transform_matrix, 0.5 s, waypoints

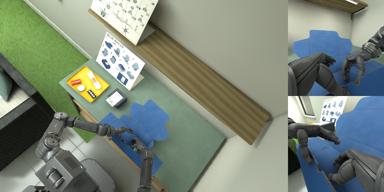R 466 -68 29, -42 51 -75, 86 49 -15, 24, tips 13 21 105, 18 58 106, 3 57 105, -11 57 102, -22 61 92. L 472 -19 68, 7 -73 -68, -97 11 -21, 81, tips 14 10 103, 18 -89 104, 3 -90 105, -11 -90 102, -24 -88 86. Base. Camera 186 -206 1505, 39 20 -90, 67 -73 12
right matrix: -0.285 0.860 -0.423 0.466 0.707 0.487 0.513 -0.068 0.647 -0.152 -0.747 0.029; gripper: 0.024; thumb: 0.013 0.021 0.105; index: 0.018 0.058 0.106; middle: 0.003 0.057 0.105; ring: -0.011 0.057 0.102; little: -0.022 0.061 0.092
left matrix: -0.227 -0.972 0.066 0.472 -0.679 0.109 -0.726 -0.019 0.699 -0.210 -0.684 0.068; gripper: 0.081; thumb: 0.014 0.010 0.103; index: 0.018 -0.089 0.104; middle: 0.003 -0.090 0.105; ring: -0.011 -0.090 0.102; little: -0.024 -0.088 0.086
base: 0.000 0.000 0.000

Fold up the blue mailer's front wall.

right matrix: -0.266 0.855 -0.444 0.464 0.703 0.488 0.518 -0.068 0.659 -0.175 -0.731 0.018; index: 0.017 0.057 0.106; ring: -0.015 0.070 0.104; little: -0.031 0.063 0.093
left matrix: 0.120 -0.985 -0.127 0.451 -0.742 -0.004 -0.670 -0.017 0.660 0.174 -0.731 0.063; thumb: 0.013 0.006 0.104; middle: 0.003 -0.089 0.105
